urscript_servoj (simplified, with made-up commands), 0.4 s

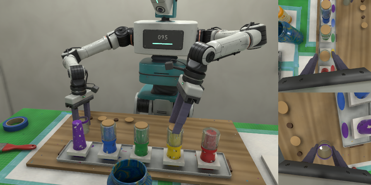R joints 54 56 -61 99 -109 91 -37, 457 -315 50, 0 1 -100, 97 -26 0, 56. L joints 102 28 -105 73 -69 71 -33, 577 113 184, 7 -25 -97, -96 -26 0, 60. Torso joints 347. Base. Camera 1232 147 562, -90 -22 -37, -24 97 0
right: servoj([0.9495, 0.9711, -1.0705, 1.7290, -1.9035, 1.5864, -0.6443])
right: rq_move(143)
left: servoj([1.7724, 0.4826, -1.8403, 1.2731, -1.2021, 1.2393, -0.5823])
left: rq_move(134)
set_torso([0.347])
set_base([0.000, 0.000, 0.0000])

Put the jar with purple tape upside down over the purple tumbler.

right: servoj([0.9695, 0.9710, -1.0618, 1.7445, -1.8899, 1.6151, -0.6317])
right: rq_move(155)
left: servoj([1.7894, 0.4917, -1.8228, 1.2667, -1.1794, 1.2708, -0.5829])
set_base([0.000, 0.000, -0.0001])
